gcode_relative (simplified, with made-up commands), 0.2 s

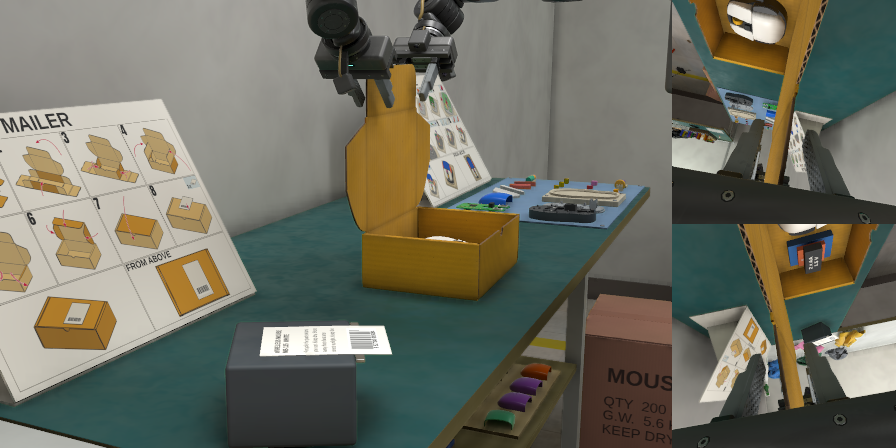R 565 -153 299, 2 74 -67, -100 3 0, 40. L 571 10 298, -3 -74 -67, 100 -3 0, 40. Base. Camera 86 1289 379, 39 -90 -20, -92 -39 -1

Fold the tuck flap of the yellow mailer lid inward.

T1 G91 G1 X0.0 Y0.0 Z0.0 A0.0 B0.0 C0.0 S0.1
T2 G91 G1 X0.0 Y0.0 Z0.0 A0.0 B0.0 C0.0 S0.0
